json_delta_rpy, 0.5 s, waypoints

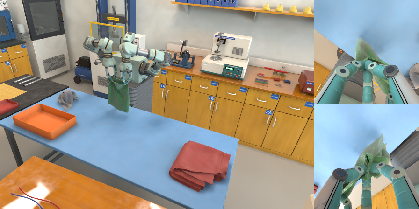R 447 103 315, 0 7 -100, -99 -15 -1, 6, tips 0 -6 146, 11 8 146, -12 6 144. L 448 225 314, 0 -8 -100, 97 -25 2, 0, tips 0 3 146, 3 -7 148, -13 -4 142. Base. Camera 1624 1017 940, -79 -36 -50, -44 90 5

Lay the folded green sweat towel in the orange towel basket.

{"right": {"position": {"x": 0.7, "y": -5.1, "z": 0.3}, "rotation": {"roll": 0.2, "pitch": 0.1, "yaw": -0.1}, "grip": 0.25, "thumb": {"thumb_x": 0.0, "thumb_y": 31.5, "thumb_z": -24.6}, "index": {"index_x": -35.9, "index_y": -22.0, "index_z": -34.1}, "middle": {"middle_x": 32.7, "middle_y": -19.0, "middle_z": -29.6}}, "left": {"position": {"x": 0.6, "y": -4.8, "z": 0.7}, "rotation": {"roll": 0.2, "pitch": 0.1, "yaw": 0.0}, "grip": 0.30, "thumb": {"thumb_x": 0.0, "thumb_y": -31.3, "thumb_z": -25.5}, "index": {"index_x": -37.7, "index_y": 25.8, "index_z": -42.8}, "middle": {"middle_x": 30.1, "middle_y": 14.0, "middle_z": -23.0}}, "base": {"forward": 0.2, "left": 24.5, "turn_left": 0.0}}
